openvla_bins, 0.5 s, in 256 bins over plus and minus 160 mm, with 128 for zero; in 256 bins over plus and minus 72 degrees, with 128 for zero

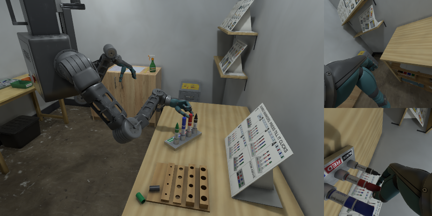R 158 42 1065, 54 64 -55, 82 -25 52, 8, tips 16 32 124, 15 64 126, 7 45 65, -10 43 57. L -238 -203 1294, -2 90 44, -76 28 -59, 96, tips 15 12 123, 21 -106 124, 4 -106 125, -13 -107 122. Camera 669, 2 -90 -44

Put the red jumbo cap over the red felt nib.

128 130 129 128 128 128 0 128 128 128 128 126 127 128 128 128 128 128 129 128 128 128 128 128 128 255 128 128 128 128 128 128 128 128 128 128 128 128
